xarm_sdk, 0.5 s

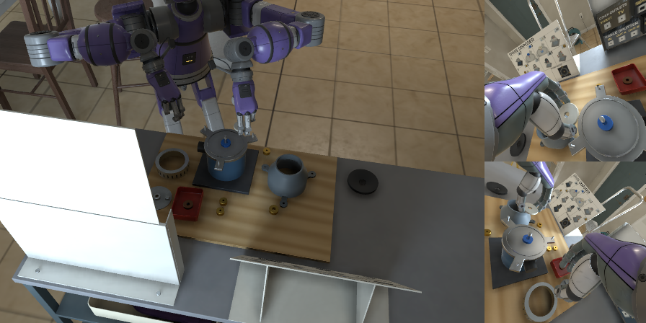R 416 -160 247, 0 0 -100, 98 18 0, 34, tips 15 22 124, 24 71 125, 6 71 125, -10 40 66. L 527 18 227, 0 0 -100, -99 17 0, 39, tips 15 -21 124, 24 -74 125, 6 -74 125, -10 -43 56. Base. Camera 1389 -337 1148, -60 25 -76, 38 93 1
right.set_servo_cartesian([415.9, -159.7, 247.2, 179.8, -0.1, 100.2])
right.set_gripper_position(299)
right.move_thumb(14.8, 22.1, 124.0)
right.move_index(23.8, 70.9, 125.2)
right.move_middle(5.9, 70.8, 124.9)
right.move_ring(-9.8, 40.3, 66.1)
left.set_servo_cartesian([527.3, 17.5, 226.6, -179.9, 0.1, -99.8])
left.set_gripper_position(341)
left.move_thumb(14.7, -20.6, 124.4)
left.move_index(23.7, -74.3, 125.0)
left.move_middle(5.7, -74.1, 125.2)
left.move_ring(-9.9, -42.9, 55.8)
base.move(0.0, 0.0, 0.0)

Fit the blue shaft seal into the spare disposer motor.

right.set_servo_cartesian([404.8, -176.5, 251.3, 180.5, 0.1, 100.2])
right.set_gripper_position(295)
right.move_thumb(14.8, 21.7, 124.2)
right.move_index(23.4, 70.6, 124.9)
right.move_middle(5.8, 70.6, 124.8)
right.move_ring(-9.8, 40.3, 65.5)
left.set_servo_cartesian([502.7, -25.2, 192.3, -180.4, 0.6, -99.9])
left.set_gripper_position(209)
left.move_thumb(15.9, -29.3, 123.4)
left.move_index(22.9, -69.0, 124.6)
left.move_middle(6.4, -69.8, 124.4)
left.move_ring(-9.9, -43.0, 55.8)
base.move(0.0, -0.1, 0.0)
